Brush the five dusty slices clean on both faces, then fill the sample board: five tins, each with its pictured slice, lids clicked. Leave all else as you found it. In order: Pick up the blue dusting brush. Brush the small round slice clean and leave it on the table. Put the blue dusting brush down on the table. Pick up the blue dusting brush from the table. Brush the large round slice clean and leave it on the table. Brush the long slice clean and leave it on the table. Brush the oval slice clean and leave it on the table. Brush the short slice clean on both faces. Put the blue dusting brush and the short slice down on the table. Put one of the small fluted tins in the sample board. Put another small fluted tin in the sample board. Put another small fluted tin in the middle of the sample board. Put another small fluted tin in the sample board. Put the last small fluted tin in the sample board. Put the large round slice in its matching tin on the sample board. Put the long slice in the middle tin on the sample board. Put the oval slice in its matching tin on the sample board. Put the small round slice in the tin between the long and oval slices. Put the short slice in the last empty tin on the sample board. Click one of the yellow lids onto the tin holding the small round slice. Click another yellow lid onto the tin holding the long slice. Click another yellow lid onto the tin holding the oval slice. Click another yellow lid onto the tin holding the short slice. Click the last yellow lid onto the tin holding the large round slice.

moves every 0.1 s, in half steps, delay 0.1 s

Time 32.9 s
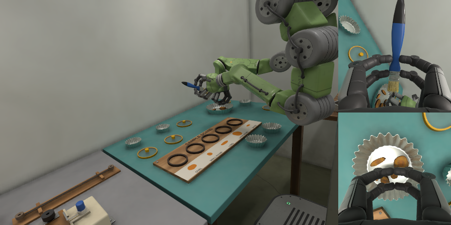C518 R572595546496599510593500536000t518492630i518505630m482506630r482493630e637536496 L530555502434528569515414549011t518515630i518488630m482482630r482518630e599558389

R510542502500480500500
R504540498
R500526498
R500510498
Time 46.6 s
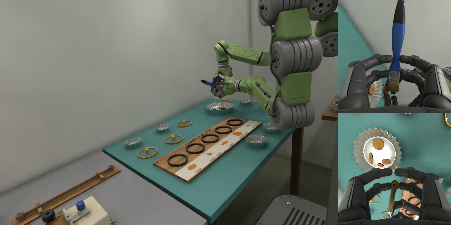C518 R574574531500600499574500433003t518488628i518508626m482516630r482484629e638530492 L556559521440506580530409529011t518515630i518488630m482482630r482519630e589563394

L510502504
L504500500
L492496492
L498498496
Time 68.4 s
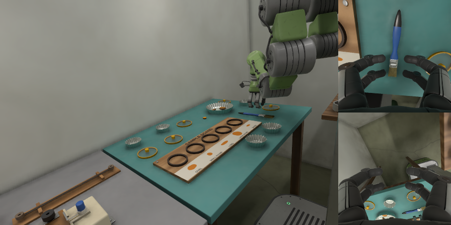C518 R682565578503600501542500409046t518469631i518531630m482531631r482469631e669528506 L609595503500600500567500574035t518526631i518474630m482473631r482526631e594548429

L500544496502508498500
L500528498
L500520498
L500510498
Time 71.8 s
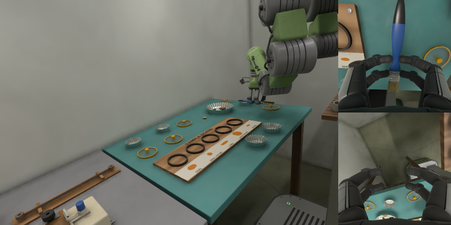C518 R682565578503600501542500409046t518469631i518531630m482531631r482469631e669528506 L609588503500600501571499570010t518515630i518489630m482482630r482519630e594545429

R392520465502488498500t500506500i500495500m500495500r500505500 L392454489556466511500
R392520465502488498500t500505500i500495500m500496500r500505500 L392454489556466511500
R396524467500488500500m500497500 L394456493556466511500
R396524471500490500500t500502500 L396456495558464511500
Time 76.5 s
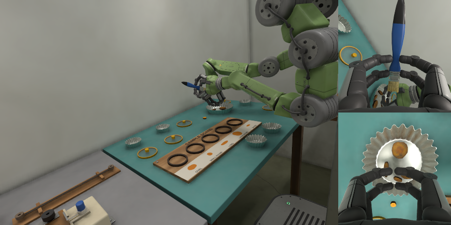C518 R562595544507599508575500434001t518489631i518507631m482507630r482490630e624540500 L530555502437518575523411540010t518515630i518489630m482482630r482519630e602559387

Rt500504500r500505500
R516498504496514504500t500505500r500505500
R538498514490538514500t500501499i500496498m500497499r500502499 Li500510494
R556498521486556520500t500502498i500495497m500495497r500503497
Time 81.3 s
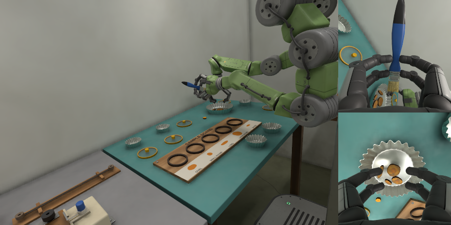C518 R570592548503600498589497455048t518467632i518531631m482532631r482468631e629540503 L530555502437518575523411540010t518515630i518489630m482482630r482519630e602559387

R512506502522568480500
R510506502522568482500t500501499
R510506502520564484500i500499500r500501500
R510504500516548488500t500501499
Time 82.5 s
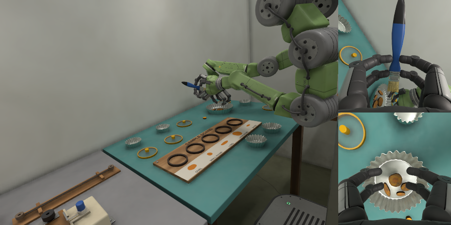C518 R573595549524597510541500409045t518469631i518531631m482531631r482469631e624540502 L530555502437518575523411540010t518515630i518489630m482482630r482519630e602559387

R502498500t500505500i500495500m500495500r500505500
Rt500505500i500495500m500495500r500505500
Ri500495500m500495500r500505500
Ri500495500m500495500r500505500
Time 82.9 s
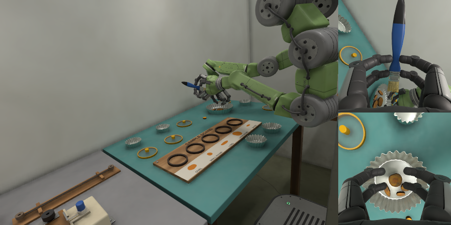C518 R574594549524597510541500409033t518475631i518524630m482525631r482475631e624540502 L530555502437518575523411540010t518515630i518489630m482482630r482519630e602559387

Rt500502500i500495500m500495500r500505500
Rt500502500i500495500m500495500r500505500
Rt500503500i500495500m500495500r500505500
Rt500504500i500495500m500495500r500505500
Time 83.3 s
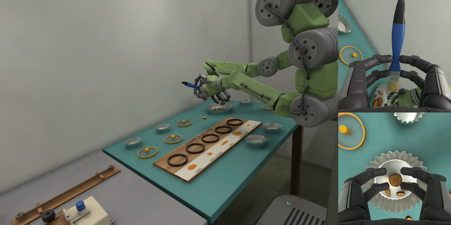C518 R574594549524597510541500409025t518478631i518519630m482519631r482481631e624540502 L530555502437518575523411540010t518515630i518489630m482482630r482519630e602559387

Rt500504500i500495500m500495500r500505500
Rt500504500i500495500m500495500r500505500
Rt500504500i500495500m500495500r500505500
Rt500504500i500495500m500495500r500505500
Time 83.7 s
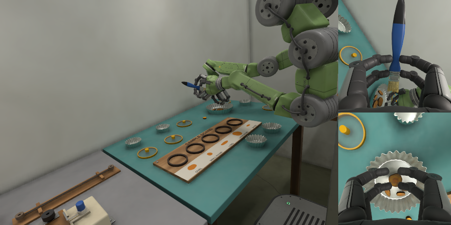C518 R574594549524597510541500409014t518483631i518513630m482513631r482487631e624540502 L530555502437518575523411540010t518515630i518489630m482482630r482519630e602559387

Rt500504500i500495500m500495500r500505500
Rt500504500i500495500m500495500r500505500
Rt500505500i500495500m500495500r500505500
Rt500505500i500496500m500496500r500504500
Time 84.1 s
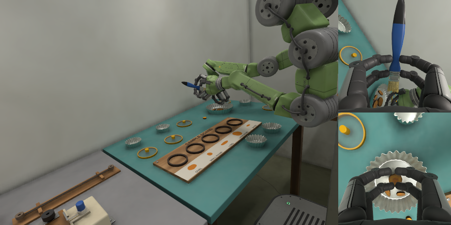C518 R574594549524597510541500409003t518488631i518507631m482508631r482492631e624540502 L530555502437518575523411540010t518515630i518489630m482482630r482519630e602559387

Rt500505500
R500498500500504502500t500505500m500497499
R494498504500516506500t500501499i500498499m500497498r500503498
R488498508498530510500t500502498i500495497m500494497r500505497
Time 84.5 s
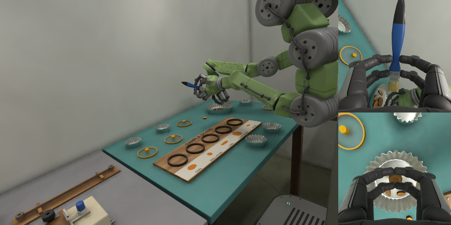C518 R573594549523597510539500408000t518493632i518506631m482507632r482493632e624540502 L530555502437518575523411540010t518515630i518489630m482482630r482519630e602559387

R486498510498536512500r500506497 Lt500496499i500511493r500491496
R486498510498538514500
R488498510498536514500i500496498
R488504508498534514500
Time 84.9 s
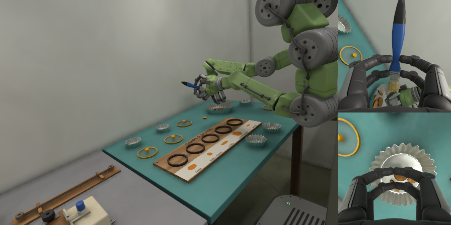C518 R570594551516599503514501401000t518492631i518505631m482506631r482494631e623540505 L530555502437518575522411540010t518515630i518489630m482482630r482519630e602559387

R492528506498526510500m500495497r500505497
R496548502498514506500r500504497
R498544500500506502500i500497498m500496497
R500528500
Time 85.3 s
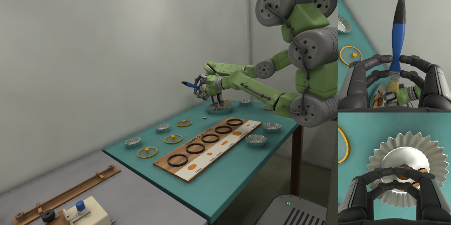C518 R568601552511599499498499400000t518492631i518505631m482506631r482494631e623543507 L530555502437518575523411540010t518515630i518489630m482482630r482519630e602559387

R502512498r500504498
R502504496t500501499
R496502492m500497498r500503498
R490502490
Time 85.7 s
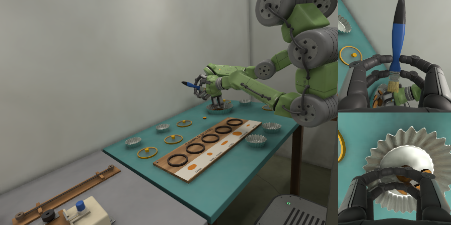C518 R568603552510599500498500400000t518492631i518505630m482506630r482494630e623544507 L530555502437518575523411540010t518515630i518489630m482482630r482519630e602559387

hold
Rr500503499
Rm500498499
hold
Rr500502499
R502484498t500498499i500501499m500502500r500498500
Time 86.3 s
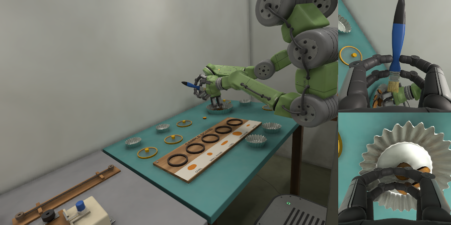C518 R566604551510599500498500400000t518492631i518505630m482506630r482494630e622544506 L530555502437518575523411540010t518515630i518489630m482482630r482519630e602559387

R502458498t500488502i500513501m500514502r500486502
R504442498500492498500t500479502i500525501m500525501r500475501
R510448494502478494500t500479500i500526500m500525500r500475500
R516468492502462490500t500486499
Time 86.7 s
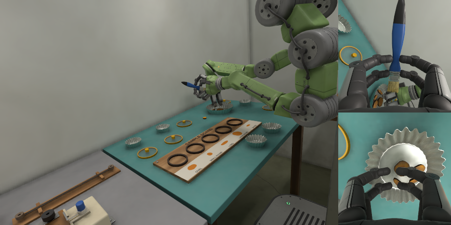C518 R566597551511599500500500400018t518481632i518515631m482517631r482483631e622542506 L530555502437518575523411540010t518515630i518489630m482482630r482519630e602559387

R520492490504448486500m500507499r500493499
R522504490504442484500i500503500m500502500
R522508492504444484500
R518506494504458486500t500501499
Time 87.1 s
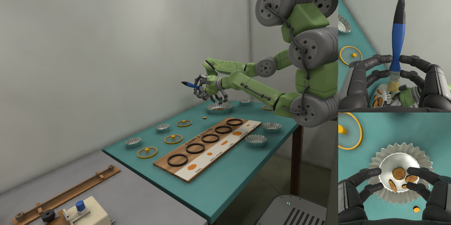C518 R570594549518598508533501406050t518467631i518532630m482533630r482467630e623541503 L530555502437518575523411540010t518515630i518489630m482482630r482519630e602559387

R512504494502476492500m500499500r500501500
hold
R502500500500498500500i500499500
Rm500499500
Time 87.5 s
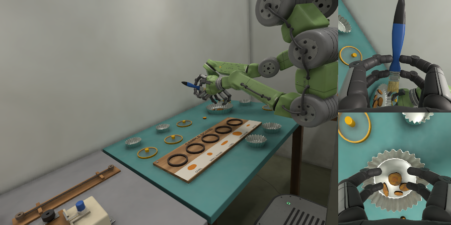C518 R573595549522597513552500415049t518468630i518533630m482533631r482467630e625541500 L530555502437518575523411540010t518515630i518489630m482482630r482519630e602559387

hold
hold
R502516498
R500544496
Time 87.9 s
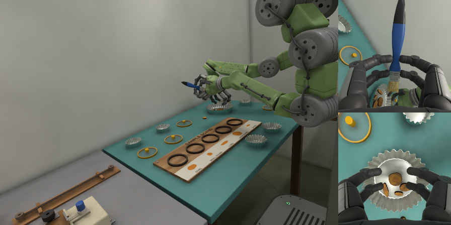C518 R572595549522597513552500415048t518468630i518532630m482532631r482467630e624541501 L530555502437518575523411540010t518515630i518489630m482482630r482519630e602559387

R500552496
R500540498
R500520500
R502508498
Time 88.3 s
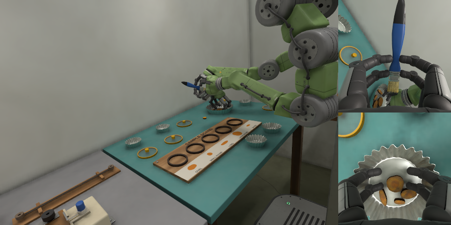C518 R572604549522597513552500415048t518468630i518532630m482532631r482467630e624544500 L530555502437518575522411540010t518515630i518489630m482482630r482519630e602559387

hold
hold
Rr500501500
Rt500506500i500495500m500494500r500507500
R502504498t500510500m500490500r500510500
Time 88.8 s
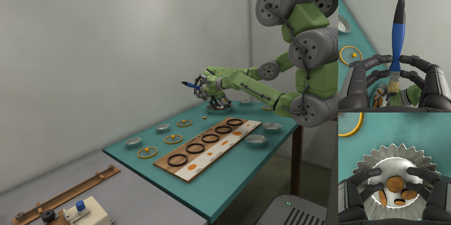C518 R572604549522597513552500415048t518468630i518532630m482532630r482468630e625545500 L530555502437518575523411540010t518515630i518489630m482482630r482519630e602559387

R502502498i500495500m500495500r500505500
R504498498t500504500i500495500m500496500r500504500
Rt500501500i500495500m500501500r500499500
R502498500i500496500
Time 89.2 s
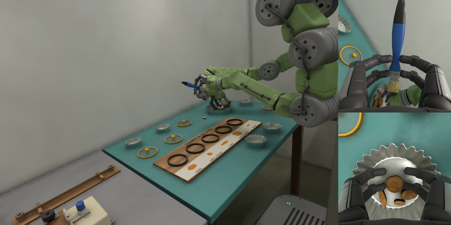C518 R572604549522597513552500415032t518477630i518525630m482526630r482474630e625545500 L530555502437518575523411540010t518515630i518489630m482482630r482519630e602559387

Rt500497500i500499500m500499500r500501500
Rt500499500i500497499m500495499r500505499
Rt500502498i500494497m500490497r500509497
Rt500505498i500491496m500489496r500511496
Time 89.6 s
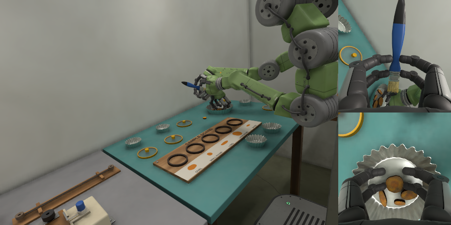C518 R572604549522597513552500415030t518476630i518522630m482526630r482474630e625545500 L530555502437518575523411540010t518515630i518489630m482482630r482519630e602559387

R502488498
R502476498
R502450498i500499500
R502430492500498500500
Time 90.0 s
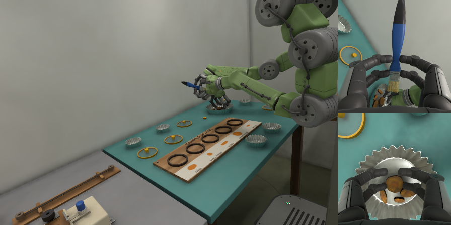C518 R572601548522597513552500415018t518480628i518514627m482525630r482475630e625544500 L530555502437518575523411540010t518515630i518489630m482482630r482519630e602559387

R504424476494490506500
R506430460488482514500t500498503i500508504m500497501r500503501
R511436448484476518500r500504501
R511438444484474518500t500498502m500496501 L508500502
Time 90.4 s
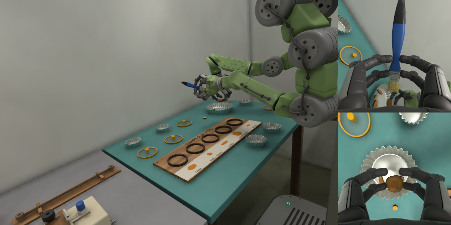C518 R573586543514599510559500420022t518479630i518518629m482525631r482475631e628540498 L530555502437518576523411540010t518515630i518489630m482482630r482519630e602559387

R511438442482474518500m500495499r500505499e540468478 L534502522e496502502
R509442446484476518500e538462478 L561502543e458508509
R506464464488484512500m500500499r500500499e524472486 L579500555
Rr500499500 L581502557
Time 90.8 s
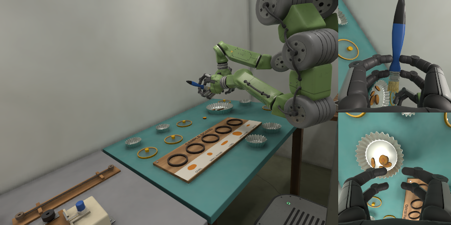C518 R574574531500600501573501431028t518478631i518522631m482521631r482479631e636535493 L538555508437518575523411540010t518515630i518489630m482482630r482519630e597559387

L581504559
L575504553
L550500533
L520498510
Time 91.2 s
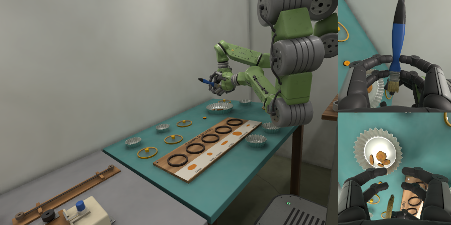C518 R574574531499600499574500432028t518478631i518522631m482522630r482478631e637534493 L554556520437518575523411540010t518515630i518489630m482482630r482519630e589563396

hold
hold
hold
hold
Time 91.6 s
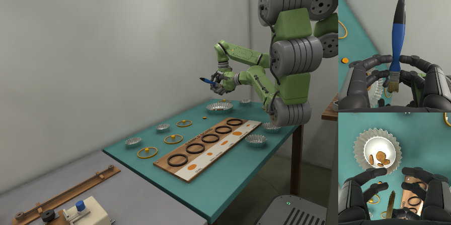C518 R574574530499600499574500432028t518478631i518522631m482522630r482478631e638534493 L555556520437518575523411540010t518515630i518489630m482482630r482519630e589563398

R500526522508510492500t500494500i500505500m500506500r500494500 L470482478
R495552544514520484500t500490501i500510500m500510500r500490500 L439468455
R493564554516524480500 L423476443t500495497r500491497
R491564556516524482500t500495500 L423492441
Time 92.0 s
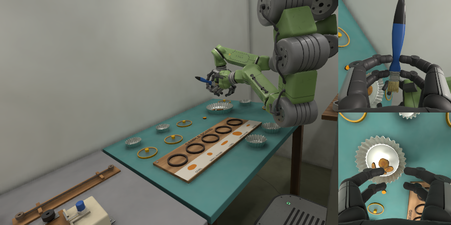C518 R574581537507600505567499426041t518471631i518528631m482528631r482472631e635535494 L547552514437518576523411540010t518515630i518489630m482482630r482519630e591562394

R493562554516524482500 L427508443500500502500
R495556548516522484500 L435514449
R498538534512514490500t500500499 L456512465
R500518516506508496500 L480506482
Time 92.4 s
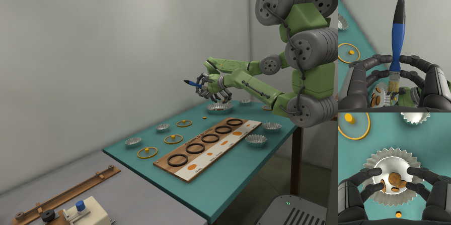C518 R573593548521597512554499416048t518468631i518532631m482532630r482468631e626538500 L532554503437518576523411540010t518515630i518489630m482482630r482519630e599559387

R502504504
R502500500502500500500
hold
hold
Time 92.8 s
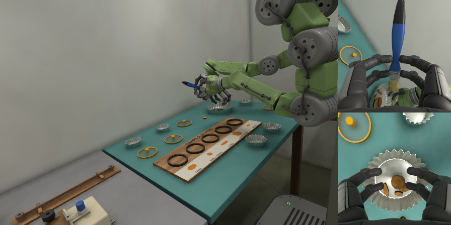C518 R572594549523596514552500415048t518468630i518532631m482532630r482468631e624538501 L530555502437518576523411540010t518515630i518489630m482482630r482519630e602559386

hold
hold
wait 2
R502486496500520504500
R502474492500542508500
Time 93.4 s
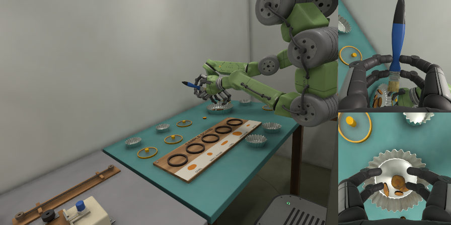C518 R572594549522597513552500414048t518468630i518532631m482532630r482468631e624538500 L530555502437518576523411540010t518515630i518489630m482482630r482519630e602559386

R500474490500556512500
R502484490500562512500
R502490490500566512500
R500490488500566512500
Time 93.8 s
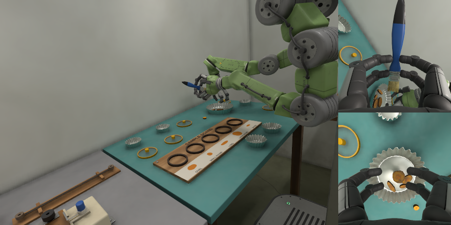C518 R572590547518598505512503401048t518468630i518532631m482532630r482468631e625538502 L530555502437518576523411540010t518515630i518489630m482482630r482519630e602559386

R500488488500564512500
R502490488500564512500
R502490490500562512500
R502490490500556510500
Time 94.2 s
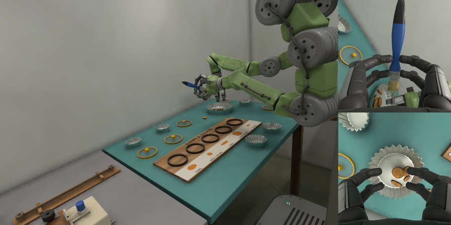C518 R572588544510599499466502406048t518468630i518532631m482532630r482468631e627541502 L530555502437518576523411540010t518515630i518489630m482482630r482519630e602559386

R502492492500538508500
R502496496500518504500 L502500500
hold
hold
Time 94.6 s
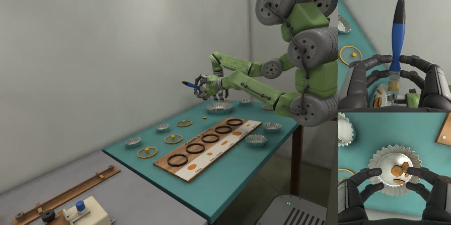C518 R572587543505600497445500417048t518468630i518532631m482532630r482468631e629543501 L530555502437518576523411540010t518515630i518489630m482482630r482519630e601559386

R502500498500500500500
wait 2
Rt500502500i500497500m500497500r500503500
Rt500504500i500495500m500495500r500505500
Ri500495500r500505500
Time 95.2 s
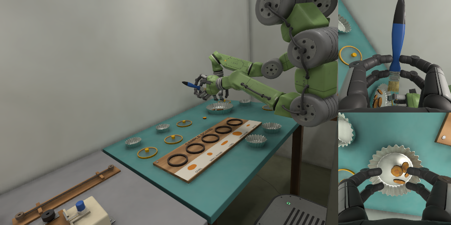C518 R572587543505600497445500417047t518468630i518532631m482531631r482469631e629543501 L530555503437518576523411540010t518515630i518489630m482482630r482519630e601559386

Rt500506500i500495500m500495500r500505500
Rt500505500i500495500m500495500r500505500
Ri500495500m500495500r500505500
Rt500502500i500495500m500495500r500505500
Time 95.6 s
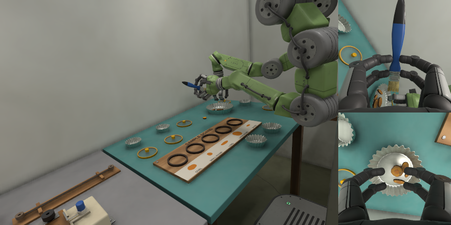C518 R572587543505600497445500417035t518475630i518525631m482525630r482475631e629543501 L530555503437518576523411540010t518515630i518489630m482482630r482519630e601559386

Rt500502500i500495500m500495500r500505500
Rt500503500i500495500m500495500r500505500
Rt500503500i500495500m500495500r500505500
Rt500504500i500495500m500495500r500505500
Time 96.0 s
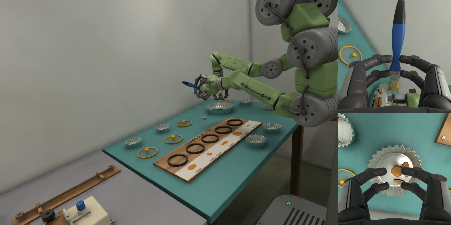C518 R572587543505600497445500417026t518478630i518520631m482520630r482481631e629543501 L530555503437518576523411540010t518515630i518489630m482482630r482519630e601559386

Rt500504500i500495500m500495500r500505500
Rt500504500i500495500m500495500r500505500
Rt500504500i500495500m500495500r500505500
Rt500504500i500495500m500495500r500505500
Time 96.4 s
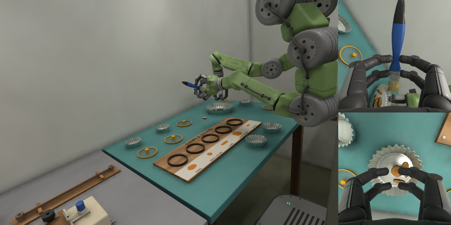C518 R572587543505600497445500417015t518482631i518514631m482514630r482486631e629543501 L530555503437518576523411540010t518515630i518489630m482482630r482519630e601559386

Rt500504500i500495500m500495500r500505500
Rt500504500i500495500m500495500r500505500
Rt500505500i500495500m500495500r500505500
Rt500505500i500496500m500496500r500504500
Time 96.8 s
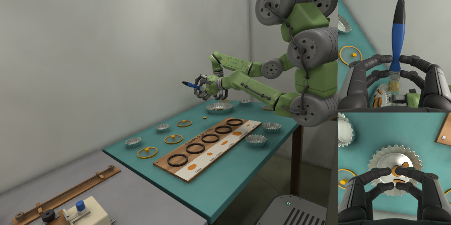C518 R572587543505600497445500417005t518487631i518508631m482508631r482492631e629543501 L530555503437518576523411540010t518515630i518489630m482482630r482519630e601559386

Rt500505500
R498498500500496500500t500505500
R484502500500470498500t500501499i500498499m500497498r500503498
R470506498500442496500t500502498i500495497m500494497r500506497
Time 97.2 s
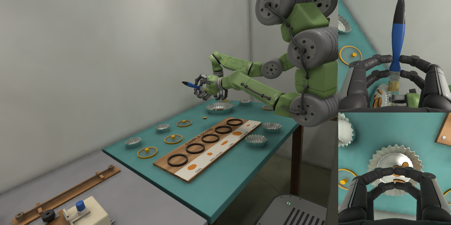C518 R572587543505600497446500416000t518492631i518506631m482507632r482494632e629543501 L530555503437518576523411540010t518515630i518489630m482482630r482519630e601559386

R462508498500428496500
R460510498500428496500
R464516498500434498500i500496498
R470526496498442498500
